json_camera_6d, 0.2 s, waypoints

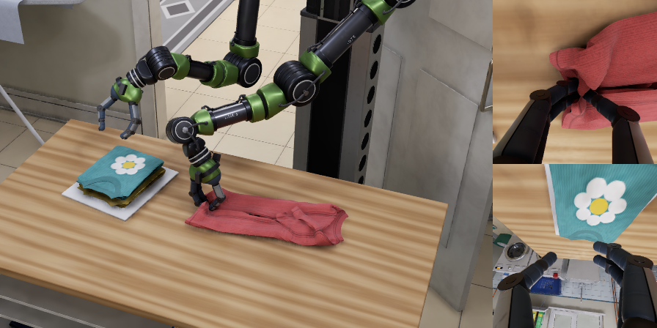R -379 -98 2086, -32 95 2, 93 32 -18, 54, tips 0 -36 145, 12 35 146, -12 35 147. L -112 113 2032, -1 82 58, 88 28 -38, 1, tips 0 18 143, 12 1 145, -12 -1 145. Base. Camera 1293, 1 -81 -58
{"right": {"position": [-0.379, -0.098, 2.086], "rotation": [0.174, 0.038, 0.984, 0.930, 0.323, -0.176], "gripper": 0.054, "thumb": [0.000, -0.036, 0.145], "index": [0.012, 0.035, 0.146], "middle": [-0.012, 0.035, 0.147]}, "left": {"position": [-0.112, 0.113, 2.032], "rotation": [0.473, -0.505, 0.722, 0.881, 0.283, -0.380], "gripper": 0.001, "thumb": [0.000, 0.018, 0.143], "index": [0.012, 0.001, 0.145], "middle": [-0.012, -0.001, 0.145]}, "base": [0.000, 0.000, 0.000]}

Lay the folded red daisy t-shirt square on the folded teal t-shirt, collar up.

{"right": {"position": [-0.379, -0.098, 2.086], "rotation": [0.330, 0.140, 0.934, 0.880, 0.312, -0.357], "gripper": 0.054, "thumb": [0.000, -0.036, 0.145], "index": [0.012, 0.036, 0.146], "middle": [-0.012, 0.035, 0.146]}, "left": {"position": [-0.112, 0.111, 2.031], "rotation": [0.480, -0.500, 0.720, 0.877, 0.286, -0.387], "gripper": 0.000, "thumb": [0.000, -0.009, 0.130], "index": [0.012, 0.022, 0.132], "middle": [-0.012, 0.020, 0.133]}, "base": [0.000, 0.000, 0.000]}
